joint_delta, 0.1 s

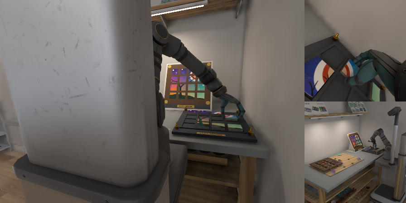R joints -16 30 -48 107 -20 37 80, 432 -265 31, 0 0 -100, 1 -100 0, 49, tips 13 9 104, 18 70 105, 4 70 105. Torso joints 436. Base. Camera -322 -172 273, 91 36 -22, 35 -93 -6

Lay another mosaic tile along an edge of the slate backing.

R498497499500499503500501t500499500i500500500m500500500 B500500500
